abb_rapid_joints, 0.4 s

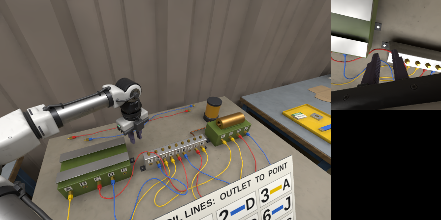R joints -48 106 87 114 -105 -87 -91, 678 -76 168, 1 1 -100, 43 -90 -1, 23. Torso joints 674. Base. Camera 250 -32 629, 74 -30 -61, -37 -93 0
MoveAbsJ [-48.4,105.9,86.9,113.9,-105.2,-86.7,-90.9], vmax, fine, tool0;
g_MoveTo 22.8;
Set_torso [674.2];
Set_base [0.0,0.0,0.0];

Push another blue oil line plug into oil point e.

MoveAbsJ [-49.9,105.4,89.8,99.9,-104.5,-87.7,-92.1], vmax, fine, tool0;
